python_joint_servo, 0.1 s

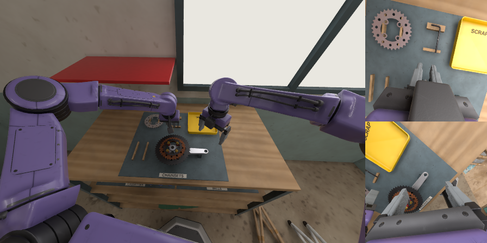R joints 122 21 69 95 -31 -97 -52, 472 -31 187, 0 0 -100, -53 -85 0, 94. L joints 125 34 46 103 -66 -67 90, 569 180 99, 33 7 -94, 17 -99 -1, 22. Torso joints 731. Base. Head 13 46. Camera 129 18 598, 68 15 -72, 22 -98 0
right.servo_j([2.132, 0.367, 1.210, 1.659, -0.549, -1.685, -0.915])
right.gripper.move(0.094)
left.servo_j([2.187, 0.595, 0.811, 1.790, -1.157, -1.177, 1.563])
left.gripper.move(0.022)
torso.move(0.731)
base.move(0.000, 0.000, 0.000)
head.move(0.220, 0.800)

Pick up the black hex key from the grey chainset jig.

right.servo_j([2.130, 0.367, 1.209, 1.659, -0.550, -1.684, -0.916])
left.servo_j([2.027, 0.472, 0.847, 1.540, -1.157, -1.121, 1.465])
head.move(0.218, 0.801)
